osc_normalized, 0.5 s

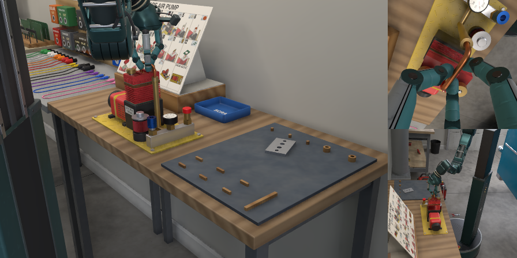R 89 508 199, 0 1 -100, -78 -63 0, 15, tips 0 -7 152, 18 10 157, -18 10 156. Base. Camera 253 -648 468, -3 93 -38, 100 2 -3

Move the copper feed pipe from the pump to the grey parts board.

[-0.004, -0.004, 0.060, 0.000, 0.000, 0.000, 1.00, 0.000, 0.000, 0.000, 0.000, 0.000, 0.000, 0.000, 0.000, 0.000, 0.000, 0.000, 0.000]
